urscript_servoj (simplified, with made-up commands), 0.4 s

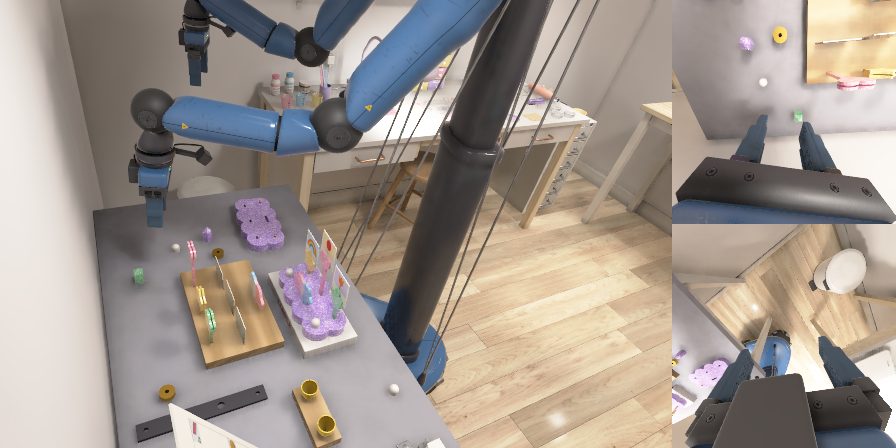R joints 19 24 90 0 -114 -11, 540 -372 248, 0 0 -100, -13 -99 0, 94. L joints -9 26 68 -1 -90 9, 603 137 151, 7 0 -100, 0 100 0, 45. Torso joints 831. Base. Camera 464 910 742, -23 -76 -61, -97 18 14
right: servoj([0.3278, 0.4175, 1.5651, 0.0032, -1.9846, -0.1967])
right: rq_move(0)
left: servoj([-0.1530, 0.4609, 1.1872, -0.0113, -1.5782, 0.1529])
left: rq_move(132)
set_torso([0.831])
set_base([0.000, 0.000, 0.0000])

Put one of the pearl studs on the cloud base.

right: servoj([0.3354, 0.4196, 1.5607, 0.0032, -1.9825, -0.1946])
left: servoj([-0.2571, 0.3809, 1.0824, -0.0560, -1.2658, 0.2696])
left: rq_move(169)
set_base([0.000, 0.000, -0.0002])
